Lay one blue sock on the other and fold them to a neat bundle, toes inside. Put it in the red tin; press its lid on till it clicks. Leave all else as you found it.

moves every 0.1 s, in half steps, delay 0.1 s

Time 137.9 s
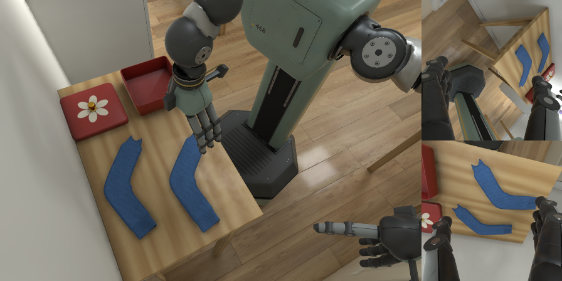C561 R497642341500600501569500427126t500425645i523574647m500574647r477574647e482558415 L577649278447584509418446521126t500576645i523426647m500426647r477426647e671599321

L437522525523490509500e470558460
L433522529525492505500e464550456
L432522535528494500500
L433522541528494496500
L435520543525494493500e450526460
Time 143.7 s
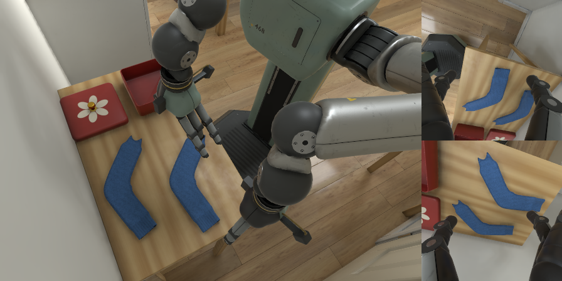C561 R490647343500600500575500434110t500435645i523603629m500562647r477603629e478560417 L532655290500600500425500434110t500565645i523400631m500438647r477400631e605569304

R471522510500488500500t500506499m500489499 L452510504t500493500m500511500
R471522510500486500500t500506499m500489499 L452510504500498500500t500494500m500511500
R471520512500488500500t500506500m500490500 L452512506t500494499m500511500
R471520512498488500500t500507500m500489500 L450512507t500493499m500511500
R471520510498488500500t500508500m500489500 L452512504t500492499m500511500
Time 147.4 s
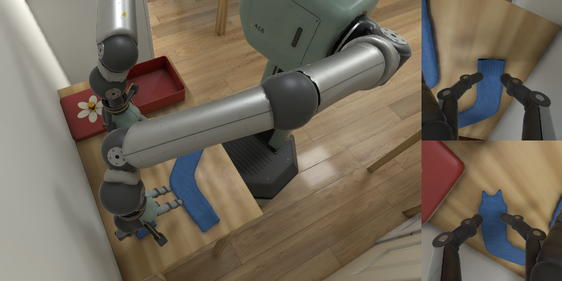C561 R454682353500600500597500477026t500477645i523602629m500521647r477602629e457580422 L470683293500600500426500433026t500523645i523398629m500479646r477398629e539596325

R502532502 L502530502
R500540500 L503538504
R500538500 L502534502500502502500
R502530500498500502500e489532493 L504526501
R504518501e488530498 L504516503
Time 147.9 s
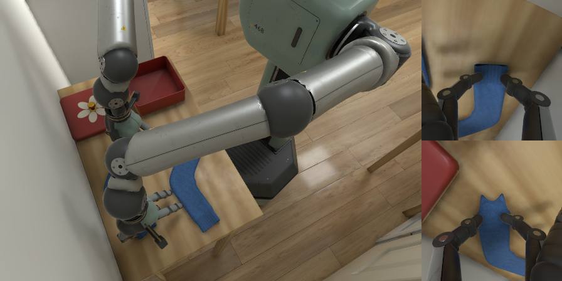C561 R454691353500600500597500477026t500477645i523602629m500521647r477602629e456585421 L470691293500600500425500434026t500523645i523398629m500479646r477398629e539600324

R503508504 L504508503
R500500502500500500500
hold
hold
hold
R502502502 L502502502
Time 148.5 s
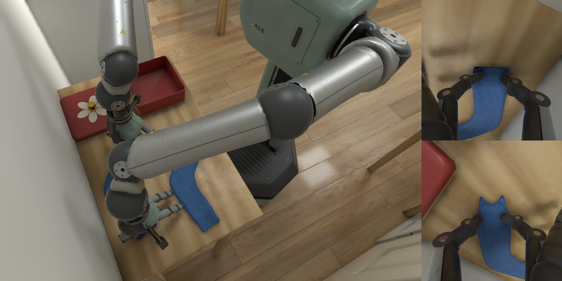C561 R454693353500600500597500477026t500477645i523602629m500521647r477602629e454588421 L470693293500600500425500434026t500523645i523398629m500479646r477398629e539601323

R502504502 L502504502
R502506500 L504506501
R502506500
hold
Rt500501500m500501501 L502506502
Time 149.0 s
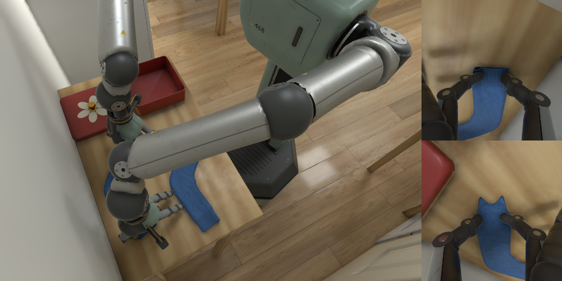C561 R454694353500600500597500477026t500477645i523602629m500520646r477602629e454589421 L470693293499600500425500434026t500523645i523398629m500479646r477398629e539602323

hold
Lm500500501
hold
Rm500500501 Lt500499500
Rt500504500m500496500 Lt500495500m500504500
R500504502
Rt500504500 Lm500504500
Rt500504501m500497501 Lt500496500m500504500
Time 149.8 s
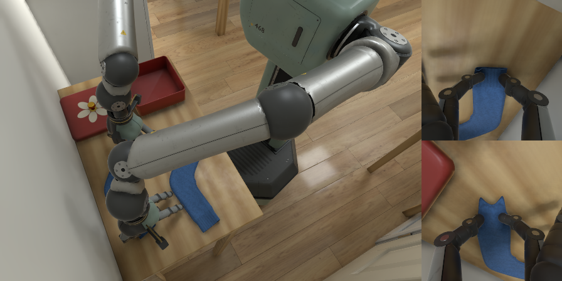C561 R454694353500600500597500477020t500480645i523602629m500517646r477602629e454589421 L470693293499600500425500434019t500519645i523398629m500482646r477398629e539602323

Rt500504501m500497501 Lt500496501
Rt500504500m500496500 Lm500503501
Rt500505500m500496500 Lt500496500m500503501
Rt500505500m500496500 Lt500495500m500504501
Rt500505500m500496500 Lt500495500m500505500
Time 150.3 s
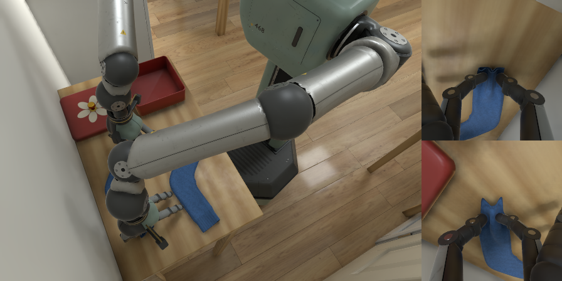C561 R454694353499600500597501477010t500485645i523602629m500513646r477602629e454589421 L470693293499600500425499434010t500515645i523398629m500487646r477398629e539602323

Rt500505500m500496500 Lt500495500m500505500
Rt500505500m500496500 L504504501t500495500m500505500
Rt500505500m500496500 Lt500495500m500504500
Rt500504500m500496500 L504506501t500495500m500505500
Rt500501500m500496500 Lt500495498m500507497
Rt500500499m500495500 Lt500486493i500504504m500521489r500504504
Rt500510496i500499501m500487494r500499501 L504506503t500477487i500506505m500534479r500506505
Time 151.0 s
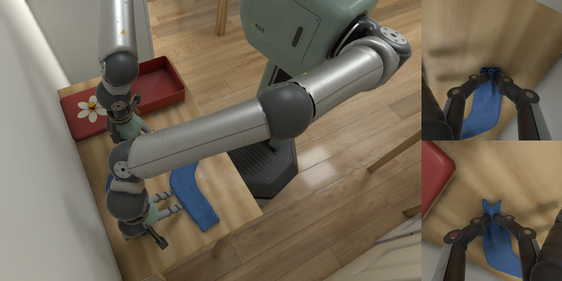C561 R454693353499600499597501477000t500490645i523602629m500508647r477602629e454588421 L470693293499600500425500434001t500510646i523398629m500491647r477398629e539602323

Rt500519491i500496503m500474485r500496503 Lt500474485i500506505m500537476r500506505
Rt500527485i500493506m500465476r500493506 Li500506505r500506505
Rt500526485i500494505r500494505 Li500506505r500506505
Ri500494505r500494505 Li500507505r500507505
Ri500494505r500494505
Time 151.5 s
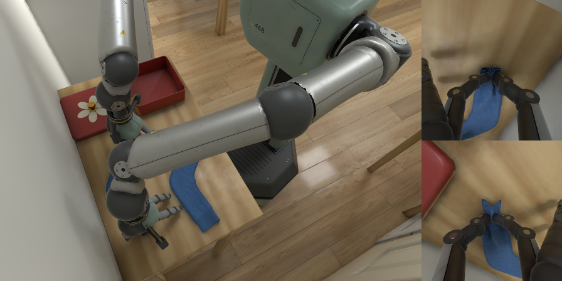C561 R454693353499600500597500477000t500490645i523597634m500507646r477597634e454589421 L470693293499600500425500434000t500509645i523405636m500492646r477405636e539602323

Ri500494504r500494504
Li500504502r500504502
Ri500496502r500496502 Li500505503r500505503
Ri500495503r500495503 Li500505503r500505503
Ri500494503r500494503 Li500505503r500505503
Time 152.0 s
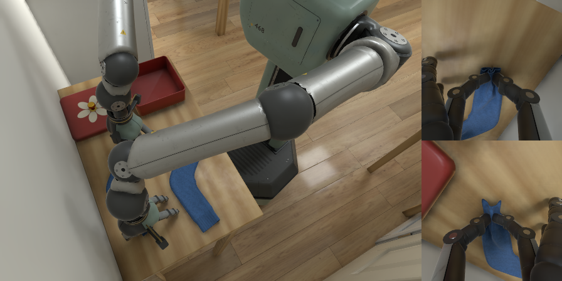C561 R454693353499600500597500477000t500490645i523588640m500507646r477588640e454589421 L470693293499600500425500434000t500509645i523414642m500492646r477414642e539602323

Ri500494503r500494503
Li500502501r500502501
Ri500496502r500496502
R502502502i500496502r500496502 L504502501
R506478501 L506480503i500501500r500501500
R512450502i500497501r500497501 L510450503e502484502
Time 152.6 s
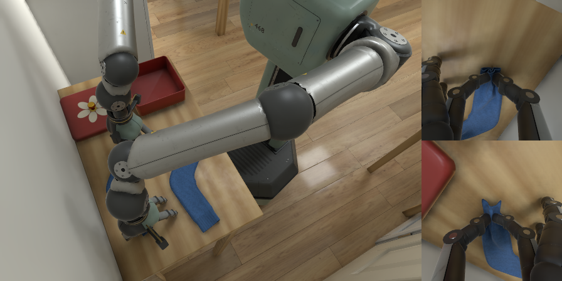C561 R454693353500600500597500477000t500490645i523580644m500507646r477580644e454588421 L470693293500600500425500434000t500509645i523418644m500492646r477418644e539602323

R525428503 L521428503i500501500r500501500
R539422505500502500500 L533422506500502500500i500502501r500502501
R555434507500506500500 L547434508500504498500i500503501r500503501
R571450507502508500500 L557450507500506498500
R580464508502508498500 L563466506500508500500e560456468
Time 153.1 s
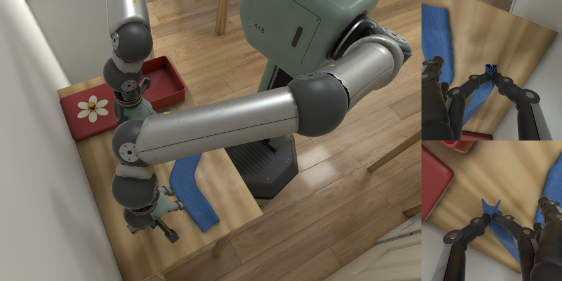C561 R464676354500600499597500474000t500490645i523577645m500507646r477577645e456579424 L478675294500600500424500435000t500509645i523422645m500492646r477422645e547590319

R584472507502510498500e517482492 L567474505502510500500
R576478508500508500500 L562478508502508498500
R560482508500506500500 L547482508500506498500
R535490505 L527490506
L508496503
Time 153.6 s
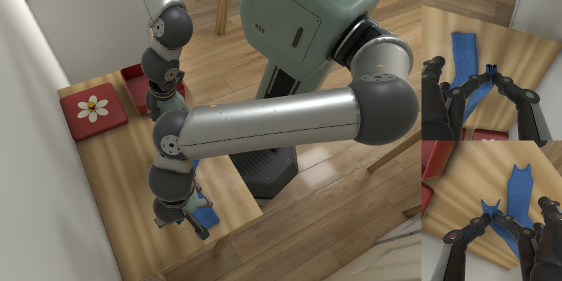C561 R483669355500600500595500468000t500490645i523577645m500507646r477577645e460574423 L493669295500600500419500441000t500509645i523423645m500492646r477423645e564580310

R500500502
hold
hold
hold
hold
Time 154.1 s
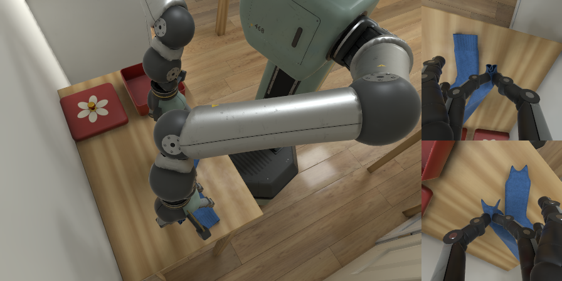C561 R483669355500600500595500468000t500490645i523577645m500507646r477577645e461574423 L493669295501600500419501441000t500509645i523423645m500492646r477423645e565579310

R503498504 L500496502
hold
hold
hold
hold
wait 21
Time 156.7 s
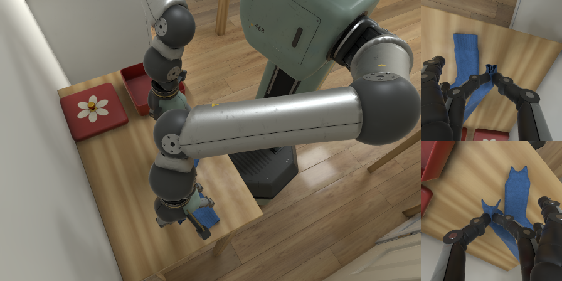C561 R484669355500600500595500468000t500490645i523577645m500507646r477577645e460574423 L493669295501600500419501441000t500509645i523423645m500492646r477423645e564579310

hold
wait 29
R504502501 L504502503
R515514504500502500500 L517514504500502502500
R529528508 L531528504
R537536507 L539536507
